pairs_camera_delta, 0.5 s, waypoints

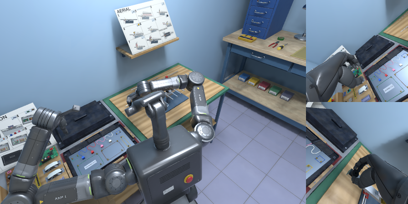R -124 37 1155, 6 75 66, -73 -41 54, 20, tips 15 29 124, 23 65 125, 6 64 125, -10 40 59, -21 40 54. L -418 124 833, 1 69 72, 54 60 -59, 35, tips 15 -22 124, 23 -72 125, 6 -72 125, -10 -40 66, -21 -39 60. Base. Camera 1739, -6 -75 -66

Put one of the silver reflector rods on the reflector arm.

R: position x=+0 y=+0 z=+0 rotation rx=+4.0 ry=+47.1 rz=+41.1 grip=-15 thumb thumb_x=+2 thumb_y=+13 thumb_z=-3 index index_x=-1 index_y=-7 index_z=-2 middle middle_x=+0 middle_y=-7 middle_z=-2 ring ring_x=+0 ring_y=+2 ring_z=-2 little little_x=+0 little_y=+1 little_z=-2 | L: position x=+0 y=+0 z=+0 grip=+1 thumb thumb_x=+0 thumb_y=+0 thumb_z=+0 index index_x=+0 index_y=+0 index_z=+0 middle middle_x=+0 middle_y=+1 middle_z=+0 ring ring_x=-1 ring_y=+0 ring_z=+0 little little_x=+0 little_y=+0 little_z=+0 | base forward=+0 left=+0 turn_left=+0.0
